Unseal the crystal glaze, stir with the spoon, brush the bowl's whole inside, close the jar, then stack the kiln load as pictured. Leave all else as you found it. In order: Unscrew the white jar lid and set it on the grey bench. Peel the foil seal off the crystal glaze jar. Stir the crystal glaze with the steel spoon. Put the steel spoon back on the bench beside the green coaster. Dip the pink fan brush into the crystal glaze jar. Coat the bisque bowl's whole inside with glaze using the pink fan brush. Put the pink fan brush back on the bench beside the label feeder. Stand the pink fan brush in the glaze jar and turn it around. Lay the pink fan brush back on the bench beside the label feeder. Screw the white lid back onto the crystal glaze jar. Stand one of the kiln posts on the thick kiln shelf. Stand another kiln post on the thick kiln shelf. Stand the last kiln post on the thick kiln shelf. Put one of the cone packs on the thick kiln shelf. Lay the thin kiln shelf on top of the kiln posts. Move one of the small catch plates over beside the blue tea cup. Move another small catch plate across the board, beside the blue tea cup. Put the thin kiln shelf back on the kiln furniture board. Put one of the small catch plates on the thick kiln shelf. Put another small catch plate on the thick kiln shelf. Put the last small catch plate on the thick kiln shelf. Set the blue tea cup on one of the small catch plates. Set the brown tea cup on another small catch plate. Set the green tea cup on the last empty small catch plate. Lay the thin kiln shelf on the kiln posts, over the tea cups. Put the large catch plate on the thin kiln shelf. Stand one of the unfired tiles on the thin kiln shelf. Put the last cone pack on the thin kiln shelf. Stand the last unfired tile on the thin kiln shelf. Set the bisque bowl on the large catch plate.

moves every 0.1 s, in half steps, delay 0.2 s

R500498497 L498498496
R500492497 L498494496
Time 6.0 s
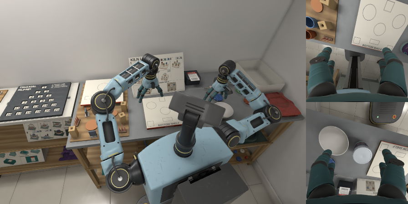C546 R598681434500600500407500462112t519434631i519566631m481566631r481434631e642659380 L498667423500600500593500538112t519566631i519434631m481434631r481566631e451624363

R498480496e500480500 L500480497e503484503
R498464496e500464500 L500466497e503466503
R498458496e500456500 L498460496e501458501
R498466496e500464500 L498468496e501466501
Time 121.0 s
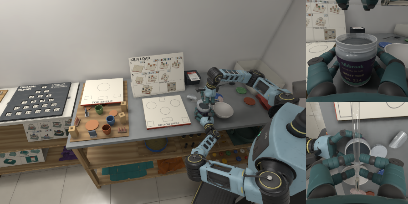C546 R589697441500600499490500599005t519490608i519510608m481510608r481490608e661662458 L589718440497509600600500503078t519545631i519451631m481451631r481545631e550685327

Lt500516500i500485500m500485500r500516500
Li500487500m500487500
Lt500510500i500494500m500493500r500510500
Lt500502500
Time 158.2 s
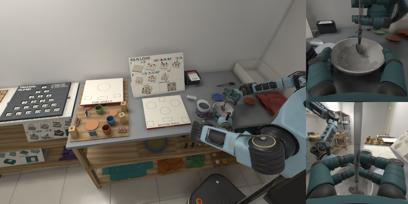C546 R622697449411499455455500589004t519490607i519510607m481509608r481489608e714647436 L623718436523521595597500477112t518566631i519434631m481433631r481567631e556660357

R452484476
R458488465 Li500502501
R466490454
R476490446
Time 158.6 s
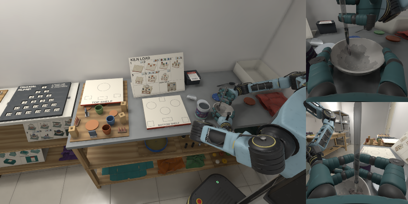C546 R611694445411500455455500589004t519490608i519510607m481509607r481489608e712648437 L623718436523521595597500477112t518566631i519434631m481433631r481567631e556660357

R493494445
R510498450
R529504459
R543506466
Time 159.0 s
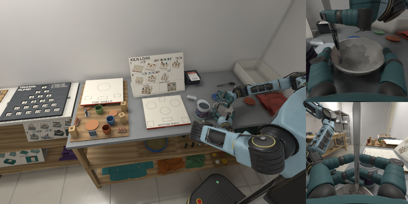C546 R609693436410500456456500590004t519490608i519510607m481510607r481490607e714648436 L623718436523520595597500477112t518566631i519434631m481433631r481567631e556660357

R551506476
R554504484
R556502494
R555500504
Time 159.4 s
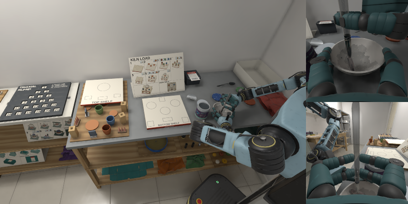C546 R617694432410500456456500590004t519490608i519510608m481510608r481490607e720644434 L623718436523520595597500477112t518566631i519434631m481433631r481567631e556660357

R553500515 Lt499499500
R550498526
R543496536
R535494542 Lt499500500
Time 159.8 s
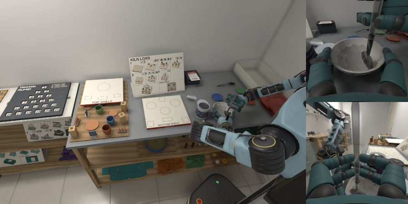C546 R628695434410500456456500590004t519490608i519510607m481510608r481490607e723640432 L623718436523521595597500477112t518566631i519434631m481433631r481567631e556660357

R527492548
R517490550
R497496545
R475502540
